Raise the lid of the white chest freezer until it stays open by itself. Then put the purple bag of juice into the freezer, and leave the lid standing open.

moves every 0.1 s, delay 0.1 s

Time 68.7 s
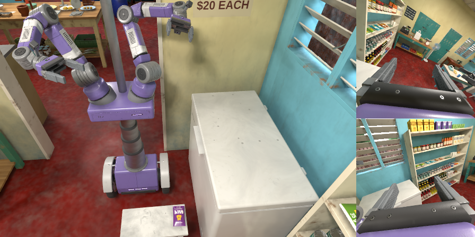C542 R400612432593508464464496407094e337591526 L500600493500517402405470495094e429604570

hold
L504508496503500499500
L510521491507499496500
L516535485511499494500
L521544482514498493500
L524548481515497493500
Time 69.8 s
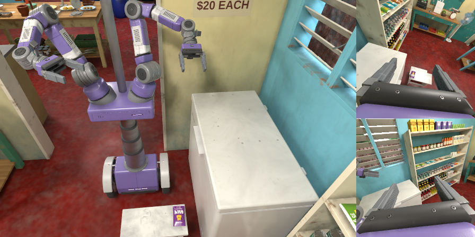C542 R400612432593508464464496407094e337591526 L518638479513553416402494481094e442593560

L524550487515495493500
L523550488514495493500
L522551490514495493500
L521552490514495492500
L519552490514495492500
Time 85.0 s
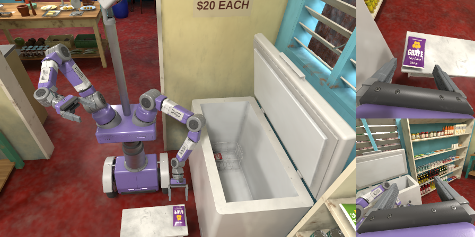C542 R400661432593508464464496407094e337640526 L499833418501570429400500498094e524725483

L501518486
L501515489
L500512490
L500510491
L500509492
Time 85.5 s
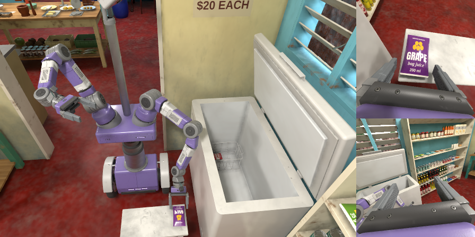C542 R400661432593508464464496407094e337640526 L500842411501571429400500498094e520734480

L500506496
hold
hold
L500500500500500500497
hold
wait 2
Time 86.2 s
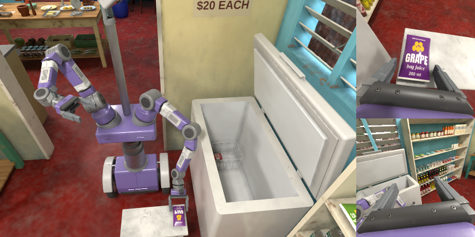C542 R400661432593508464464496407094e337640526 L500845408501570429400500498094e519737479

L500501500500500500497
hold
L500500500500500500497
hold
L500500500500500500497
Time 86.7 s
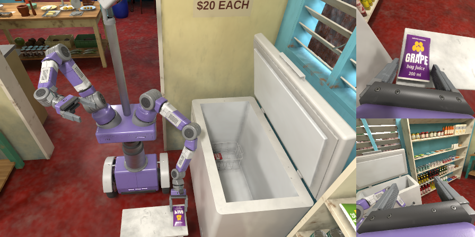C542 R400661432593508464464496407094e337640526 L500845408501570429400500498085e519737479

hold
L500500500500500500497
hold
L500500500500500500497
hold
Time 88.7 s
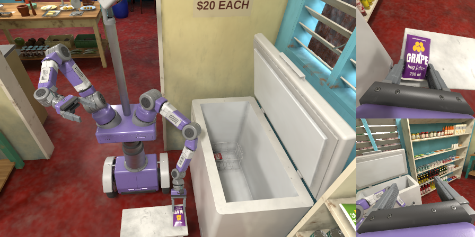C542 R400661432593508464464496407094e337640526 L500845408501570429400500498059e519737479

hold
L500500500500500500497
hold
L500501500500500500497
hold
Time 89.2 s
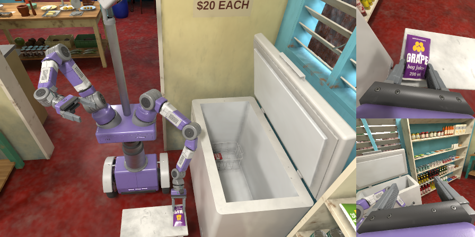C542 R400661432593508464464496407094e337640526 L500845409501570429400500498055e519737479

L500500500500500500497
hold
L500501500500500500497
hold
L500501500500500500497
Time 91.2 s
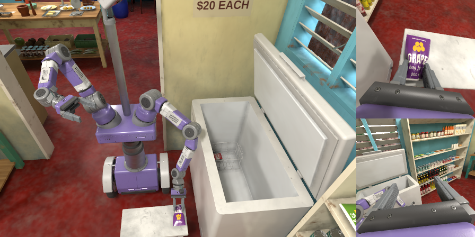C542 R400661432593508464464496407094e337640526 L500843409501570429400499498039e519735479

L500450499500500500497
L500446499
L500448499500500500497
L500457499e499459501
L500470500500500500497e497470500
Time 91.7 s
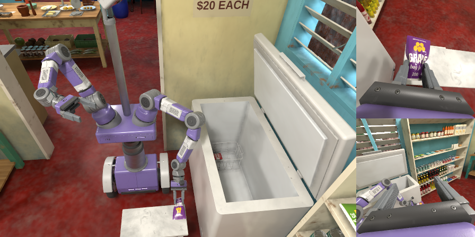C542 R400661432593508464464496407094e337640526 L500818408501571429400500498035e522711478

L500485500
L500494499499500500497
hold
L500500500499500500497
hold
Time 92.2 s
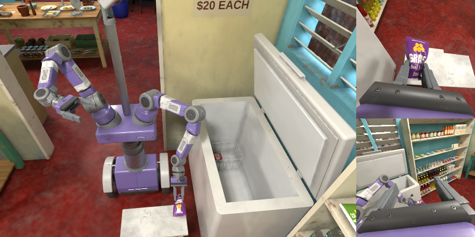C542 R400661432593508464464496407094e337640526 L500810408501571429400500498033e522703478

L501500500500500500497
hold
L500499500499500500497
hold
L500500501500500500497
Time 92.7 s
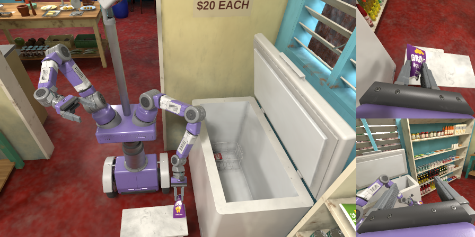C542 R400661432593508464464496407094e337640526 L500810408501570429400500498028e522703479

L500500500
L500499500500500500497
hold
L500499500500500500497
hold
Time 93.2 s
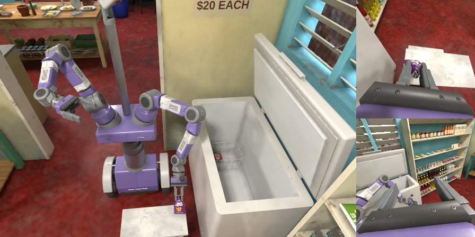C542 R400661432593508464464496407094e337640526 L500810408501571429400500498025e522703479

L500499500499500500497
hold
L500500500500500500497
hold
L500500500500500500497
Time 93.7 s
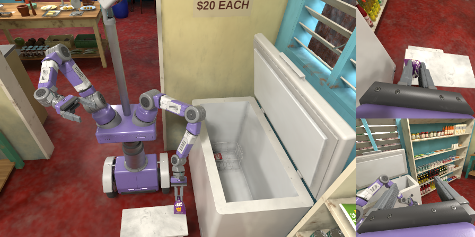C542 R400661432593508464464496407094e337640526 L500810408501570429400500498020e522703479

hold
L500499500500500500497
L500499500
L500499500500500500497
hold
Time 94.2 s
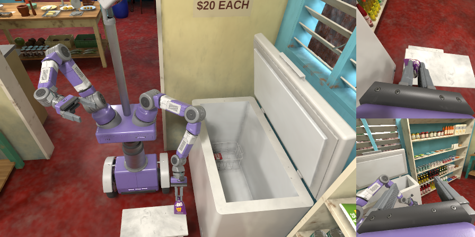C542 R400661432593508464464496407094e337640526 L500810408501571429400500498017e522703479

L500500500499500500497
hold
L500499500500500500497
L500499500
L500499501500500500497
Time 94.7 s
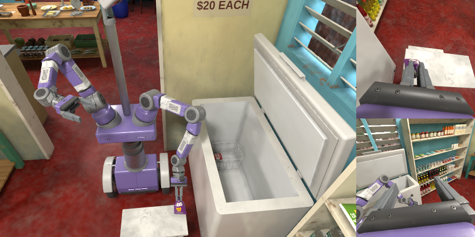C542 R400661432593508464464496407094e337640526 L500810408501570429400500498014e522703479

L500500501
L500499500500500500497
hold
L500499500499500500497
L500500500
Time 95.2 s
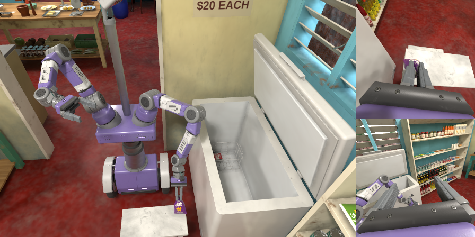C542 R400661432593508464464496407094e337640526 L500810408501571429400500498012e522703479

L500499500500500500497
L502487496
L505473493500499499500
L507460490
L509452489500499499500
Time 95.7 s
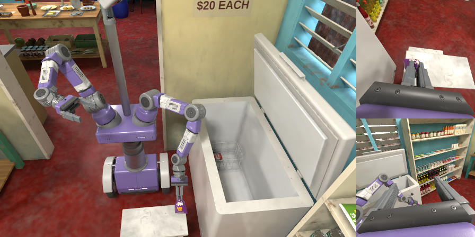C542 R400661432593508464464496407094e337640526 L501804407502570429400500497012e521698479

L513448490500498499500
L514447492500497499500e485454512
L517447495500497499500e483456515
L519448498500497499500e483459518
L522449502500497499500e484462521
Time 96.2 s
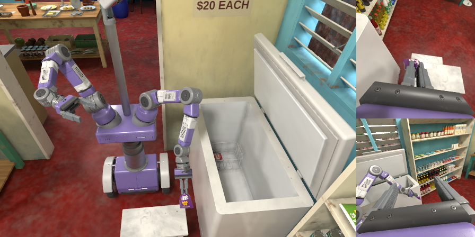C542 R400661432593508464464496407094e337640526 L508777402506571429400502493012e514674485

L525450505500496498500e485466523
L529454510500495498500e486470525
L531457514500495498500
L535461520500494498500
L537466525501494498500
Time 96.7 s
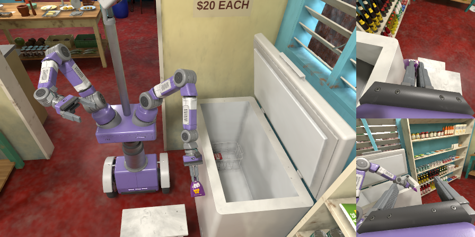C542 R400661432593508464464496407094e337640526 L522751406514571430401505486012e506656498

L538472530501494497500
L539477533501493497500
L539484537502493497500
L539489539502492497500
L539494541502492498500
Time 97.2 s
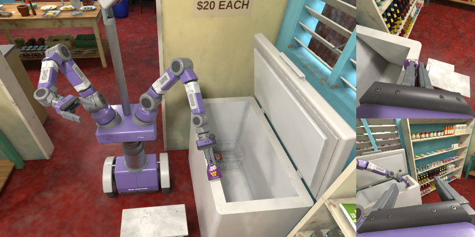C542 R400661432593508464464496407094e337640526 L543737422525571435404510474011e503648513

L537499542502492498500
L537504544503492497500
L536507545504492498500
L534511545504491498500
L533514545504491499500
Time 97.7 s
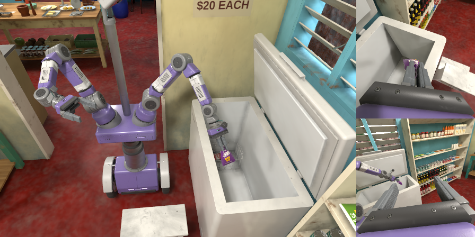C542 R400661432593508464464496407094e337640526 L564737445537573443409516461011e504648523

L531517546504491499500
L530519546505491499500
L528522545505490500500
L525524544506490501500
L524527545506490502500
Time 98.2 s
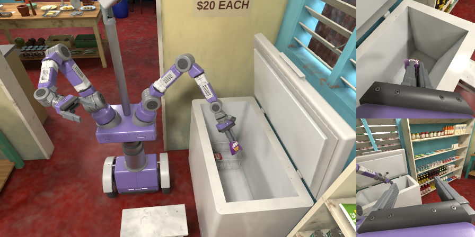C542 R400661432593508464464496407094e337640526 L581747470547577457418521447011e508652528

L522529544506490502500
L520532544507489503500
L517534542508488505500
L513537540508488507500
L510539539507488508497e519524486
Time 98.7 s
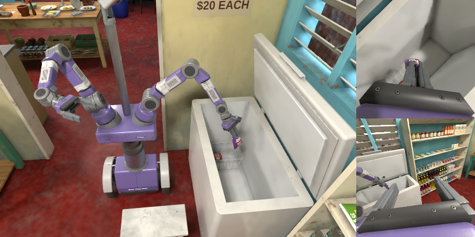C542 R400661432593508464464496407094e337640526 L593764493549584477428523434011e517660524

L506541536507487510500e519528487
L501542531506487512507
L495540524505487513500
L491539519504488514500
L488541512502492513507
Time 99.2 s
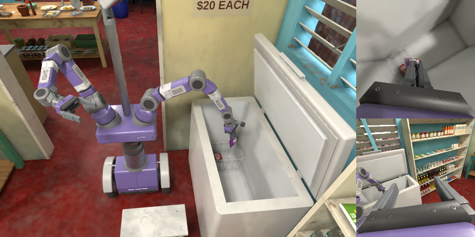C542 R400661432593508464464496407094e337640526 L595787511533594497441518421010e527675517

L485545505500495512500
L483549501500498510500
L481551499499499509500
L481552499499500509500
L482550499499500508500
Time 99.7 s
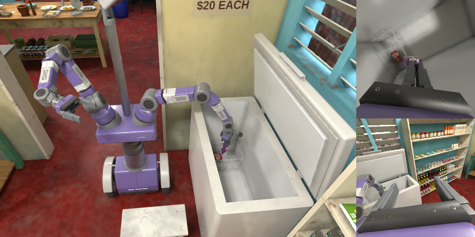C542 R400661432593508464464496407094e337640526 L587812514512599501445507417010e534695515

L485542498499500507500
Re500499500 L489531499500500505500e503530504
L494517500500500503500e501517503
L498505500e501506502
hold
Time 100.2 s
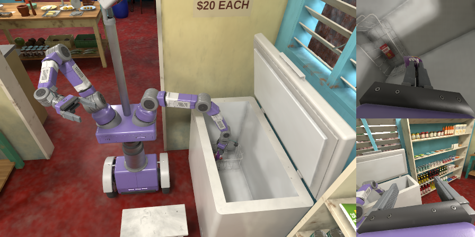C542 R400661432593508464464496407094e337640526 L580833514500600500445500417010e537713516

hold
hold
R500502500e500505501 L500502500e500502499
R499507500e500510501 L500507500e500507499
R499514500e500516500 L499514500e500514499
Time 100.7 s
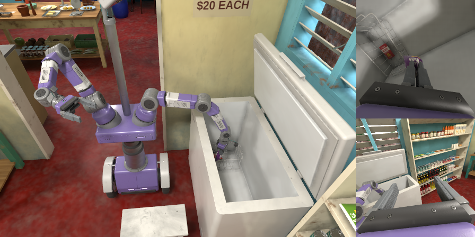C542 R400661432593508464464496407094e337640526 L580833514500600500445500416010e537713516

R500520500e500519500 L500519500e500519500
R500526500e500521499 L500525500e500525500
R500525500e500521499 L500524500e500525500
R500522500e500521499 L500521500e500521500
R500521500e500520500 L500520500e500521500
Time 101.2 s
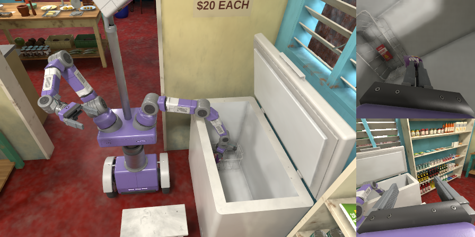C542 R400673432593508464464496407094e337650526 L580845514500600500445500417010e537725516

R500520500e500520500 L500519500e500519500
R500521500e500520500 L500520500e500520500
R500520500e500520500 L500519500e500519499
R499519500e500520500 L500518500e500518499
R500519500e500520500 L500518500e500519500
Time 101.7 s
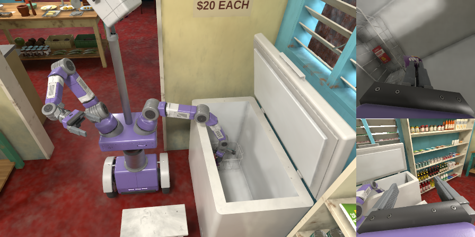C542 R400684432593508464464496407094e337661525 L580856514500600500445500417010e537736516

R500519500e500520500 L500519500e500519500
R500518500e500520500 L500518500e500518500
R500515500e500520501 L500514500e500514500
R500509500e500515502 L500508500e500508500
R499502500 L500502500
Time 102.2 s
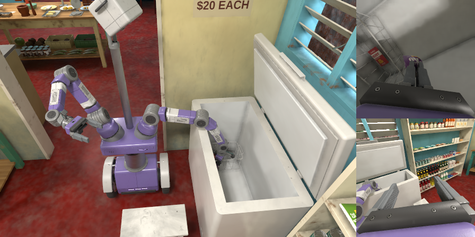C542 R400694432593508464464496407094e338672526 L580866514500600500445500417010e537746516

hold
hold
hold
hold
L500500500500500500540
